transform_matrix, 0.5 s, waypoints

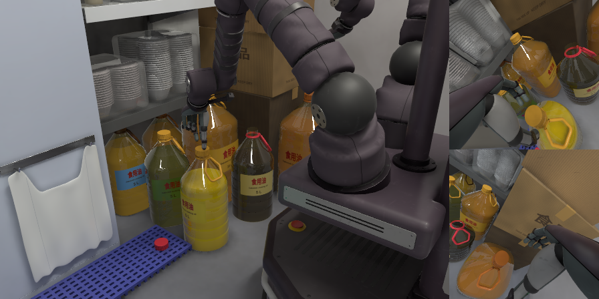R 449 -470 559, 0 0 -100, 99 -17 0, 114, tips 15 -24 137, 21 109 141, 4 109 141, -13 110 136, -28 111 118. L 612 17 390, -1 0 -100, -83 56 1, 58, tips 15 -5 140, 24 -78 140, 6 -79 141, -9 -32 70, -22 -31 63. Camera -244 869 912, 60 -68 -42, -75 -66 -2
right matrix: 0.171 0.985 -0.001 0.449 0.985 -0.171 0.000 -0.470 0.000 -0.001 -1.000 0.559; gripper: 0.114; thumb: 0.015 -0.024 0.137; index: 0.021 0.109 0.141; middle: 0.004 0.109 0.141; ring: -0.013 0.110 0.136; little: -0.028 0.111 0.118
left matrix: -0.558 -0.829 -0.012 0.612 -0.830 0.558 0.003 0.017 0.004 0.012 -1.000 0.390; gripper: 0.058; thumb: 0.015 -0.005 0.140; index: 0.024 -0.078 0.140; middle: 0.006 -0.079 0.141; ring: -0.009 -0.032 0.070; little: -0.022 -0.031 0.063

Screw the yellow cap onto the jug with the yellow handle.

left matrix: -0.100 -0.995 -0.001 0.615 -0.995 0.100 -0.003 0.019 0.003 0.001 -1.000 0.379; middle: 0.006 -0.079 0.140; ring: -0.009 -0.032 0.071; little: -0.023 -0.031 0.063
